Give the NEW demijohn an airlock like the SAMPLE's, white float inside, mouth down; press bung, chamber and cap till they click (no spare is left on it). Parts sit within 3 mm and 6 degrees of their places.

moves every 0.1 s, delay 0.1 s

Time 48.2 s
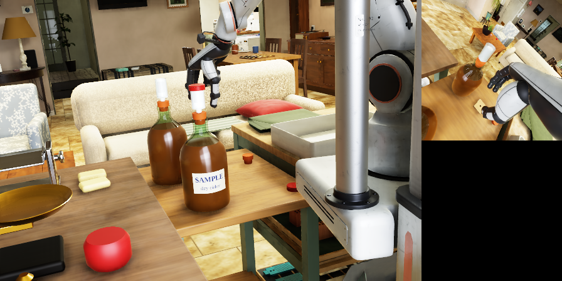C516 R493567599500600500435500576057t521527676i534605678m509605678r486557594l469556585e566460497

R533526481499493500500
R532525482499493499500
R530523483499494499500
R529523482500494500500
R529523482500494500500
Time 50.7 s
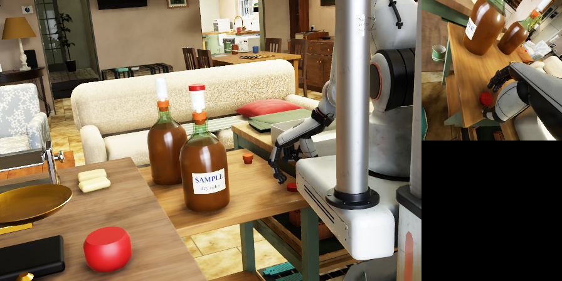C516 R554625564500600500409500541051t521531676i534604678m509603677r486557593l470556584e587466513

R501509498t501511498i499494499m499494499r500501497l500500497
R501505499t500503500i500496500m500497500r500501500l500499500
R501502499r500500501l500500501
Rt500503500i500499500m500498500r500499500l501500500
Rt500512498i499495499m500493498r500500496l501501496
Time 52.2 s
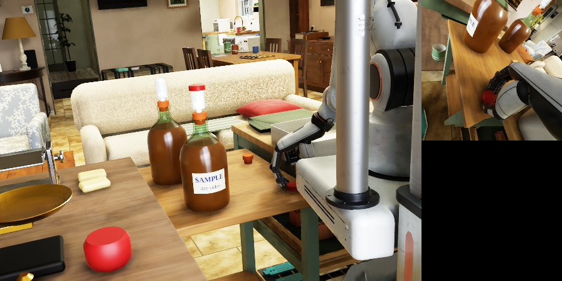C516 R553627564500600500409500541037t522539676i534597677m508596678r486559581l469559574e587468516

R478461511500506500500r500502499l500501499
R472457514500507500500
R469456515500508500500
R470457516500508500500
R469457516501508501500
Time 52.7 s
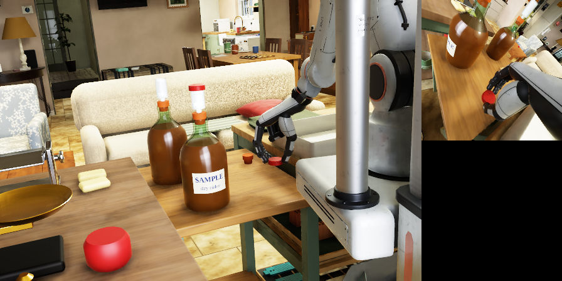C516 R540606571501600500415501552037t522539676i534597677m508596678r486560580l469560572e582458501

R470460515501507501500
R471462514500507501500
R474465513500507501500
R475466513500507501500
R476469512500506501500
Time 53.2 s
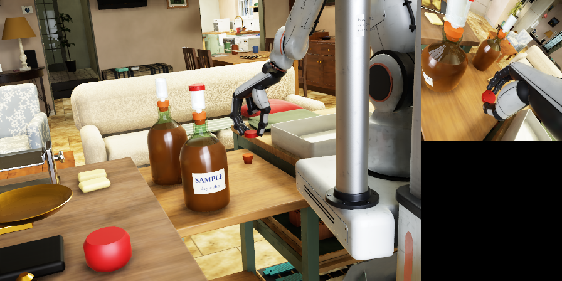C516 R524586579500600500423500564037t522539676i534597677m508596678r486560580l469560572e579454489

R476469512500506501500
R476471511500506500500
R475470512501506500500
R473469513501506501500
R471466514500506501500
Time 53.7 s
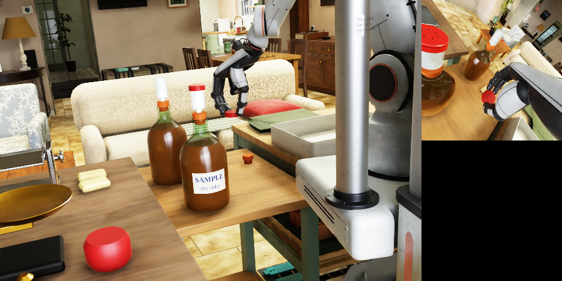C516 R510570586500600500431500572037t522539676i534597677m508596678r486560580l469560572e576453485

R469465515500507500500
R466464516500507500500
R464463516501507500500
R463463517501508501500
R462465517501507501500
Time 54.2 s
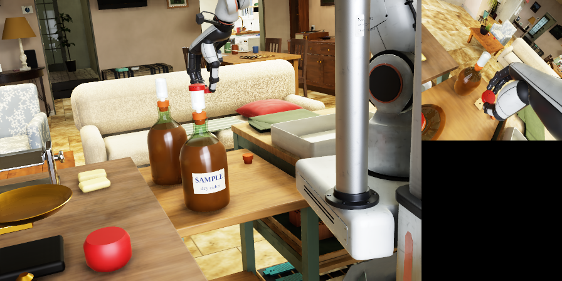C516 R491551594500600500441500581037t522539676i534597677m508596678r486560580l469560572e570455488

R461468517501506500500
R459471517501506500500
R457474517501506501500
R460483514501505501500
R463492512501504501500
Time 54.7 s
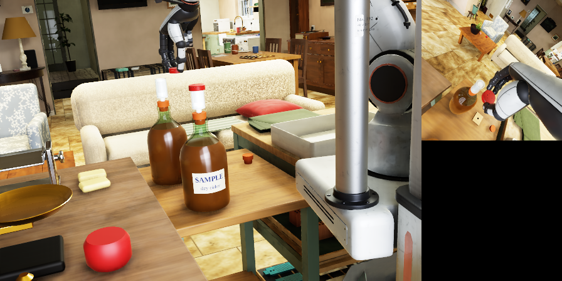C516 R468535604500600500451500587037t522539676i534597677m508596678r486560580l469560572e557463497

R471502508501503501500
R483508505501502501500
R493507502
R499503500501501501500
hold
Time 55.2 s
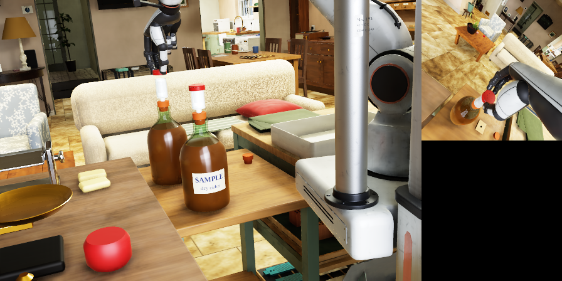C516 R456537607500600500455500589037t522539676i534597677m508596678r486560580l469560572e547472504

hold
hold
R501502499
R502506499
R502507499
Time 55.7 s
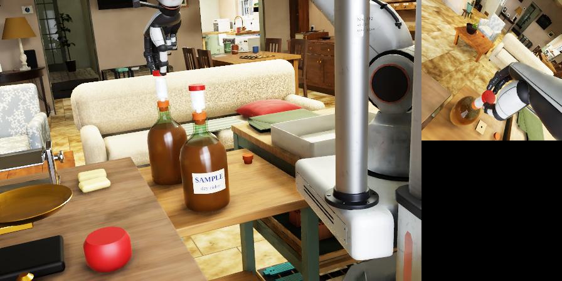C516 R456538607499600501456499590037t522539676i534597677m508596678r486560580l469560572e547472503

R502505500
R501503500
R501503499
hold
hold
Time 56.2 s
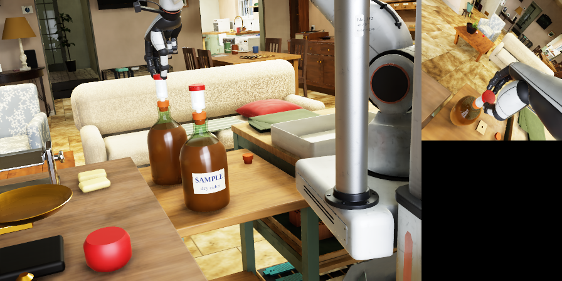C516 R456541607499600501456499590037t522539676i534597677m508596678r486560580l469560572e547472504

R501499498
R502497498
hold
R502499499500500500500
R501501499
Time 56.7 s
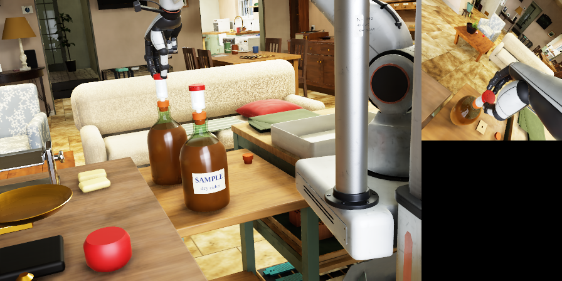C516 R456541607499600501456499590037t522539676i534597677m508596678r486560580l469560572e547472503

R501502499
hold
hold
hold
hold
R501502499499500499500
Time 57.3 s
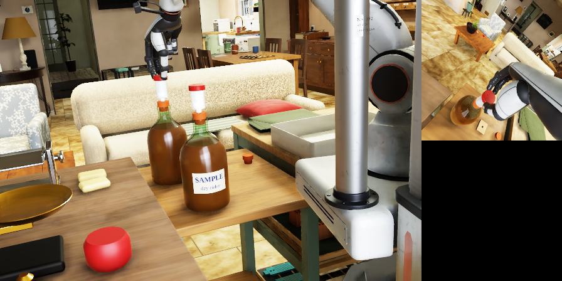C516 R456542607499600500456499590037t522538676i534597677m508596678r486560580l469560572e547472503

R501506499
R500507500499500499500
R501506499499500499500
R501509499
R501510499
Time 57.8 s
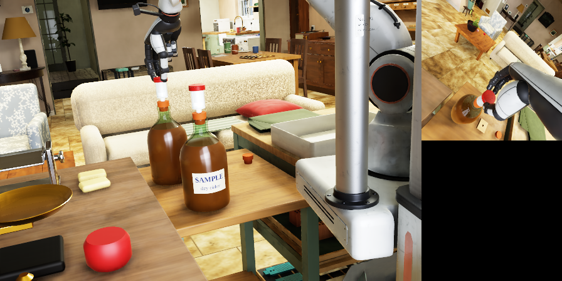C516 R456543607501600499456501590036t522539676i534597677m508596677r486560580l469560572e546474505

hold
hold
R502504499
R502500499t501520495i498491498m501491497r500501499
R502499499t500507498i499497499m500497499
Rt500499500i500501500m499500500r500499500
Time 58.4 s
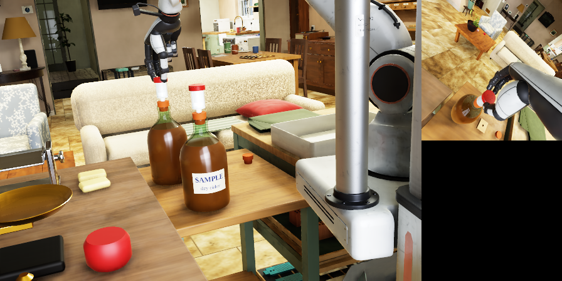C516 R456544607501600499456502590037t522538676i534597677m509596677r486560580l469560572e546474505

Rt500499500m499501500r500499500
Rt500499500i500501500m500502500
Rt500498500i500502500m500502500
Rt500494500i500506500m500506500r500500502l500499502
Rt499490500i500511500m501508500r500499505
Ri500508500m501507500l501497507
Ri500502500r500498509l502496506
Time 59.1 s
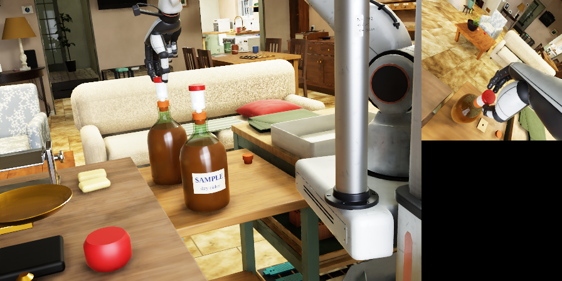C516 R456544607501600498456502590052t522531676i534605677m508603678r486559582l468559574e546474505

R501497498l501498507
R501487497i500499501r500499506l501499506
R502475495t500497501i500503501m500503501l500500503
R506462488t500491500i500508500m500509500r500500503l500500502
R510458481t500491500i500509500m500510500
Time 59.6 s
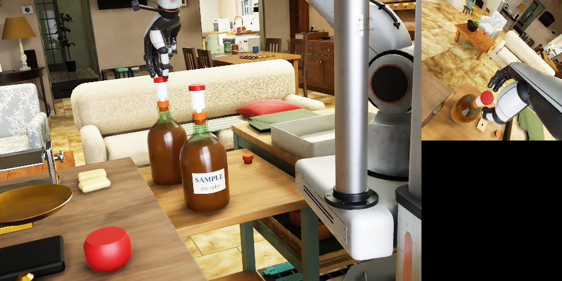C516 R456539607501600499456502590061t521525676i534608678m509607678r486557592l470555584e546473504

R512463476
R512473475
R511483479
R508490485
R505495491
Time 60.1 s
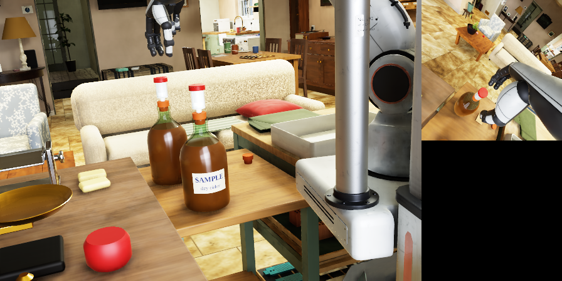C516 R462522596501600499456501590079t521516676i534617678m509617678r486557594l469556584e553464495

hold
hold
hold
hold
hold
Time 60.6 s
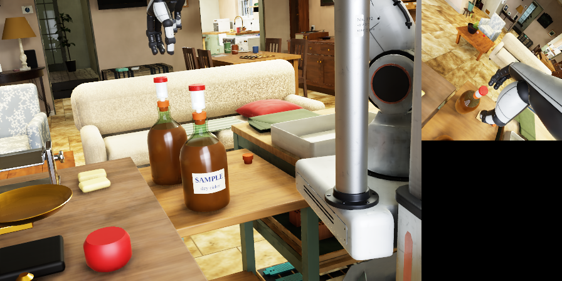C516 R463521594501600499456502590079t521516676i534617678m509617678r486557594l469556584e554462493

hold
hold
hold
hold
hold
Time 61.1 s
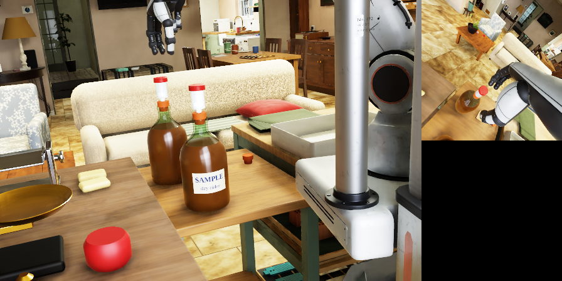C516 R463521594501600498456502590079t521516676i534617678m509617678r486557594l469556584e554462494

hold
hold
hold
hold
hold
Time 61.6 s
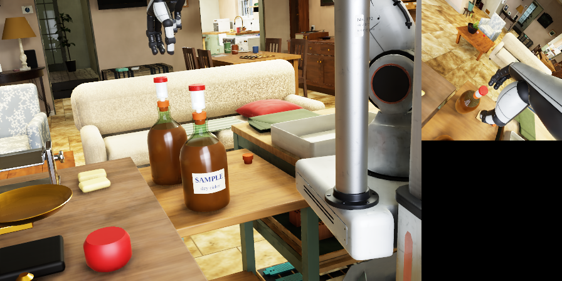C516 R463521594501600498456502590079t521516676i534617678m509617678r486557594l469556584e554462494

done
